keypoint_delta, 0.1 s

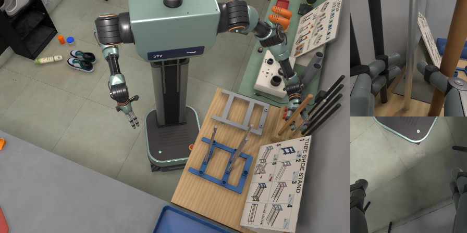R -256 1276 694, 1 100 0, 62 0 -79, 126, tips 0 -75 146, 12 74 147, -12 74 147. L 593 1169 573, -11 0 -99, -99 0 11, 25, tips 0 22 145, 12 -20 147, -12 -20 146. Base. Camera 1334, 0 88 48, 100 0 0

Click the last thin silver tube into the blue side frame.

R500500500t500500500i500500500m500500500 L498500498507500500493500501t500496500i500505500m500503500 B500500500
